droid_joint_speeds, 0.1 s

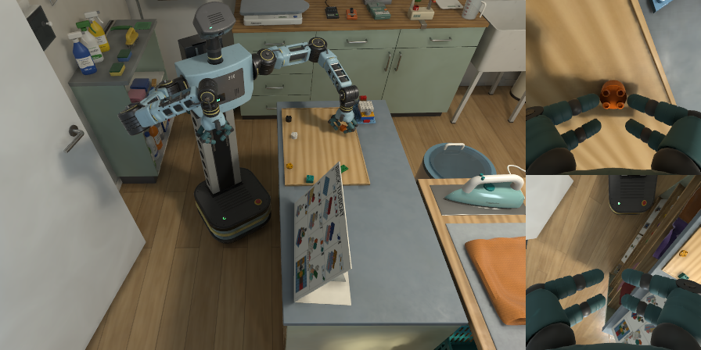R joints 109 47 -78 105 111 -111 -27, 415 -178 1146, 0 0 -100, 0 100 0, 19, tips 19 -18 109, 19 17 109, -19 17 109, -19 -17 109. L joints 66 90 -79 100 -92 78 39, 397 481 877, -1 -1 -100, 88 48 -1, 29, tips 18 23 109, 19 -23 109, -19 -23 109, -19 23 109. Torso joints 685. Base. Camera 1356 -494 2037, -59 32 -75, 50 86 -3

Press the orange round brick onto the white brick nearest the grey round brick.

[0.00, 0.00, 0.00, 0.00, 0.00, 0.00, 0.00, 0.83, 0.000, 0.000, 0.000, 0.000, 0.000, 0.000, 0.000, 0.000, 0.000, 0.000, 0.000, 0.000, 0.00, 0.00, 0.00, 0.00, 0.00, 0.00, 0.00, 0.82, 0.000, 0.000, 0.000, 0.000, 0.000, 0.000, 0.000, 0.000, 0.000, 0.000, 0.000, 0.000, 0.000, 0.000, 0.000, 0.00]
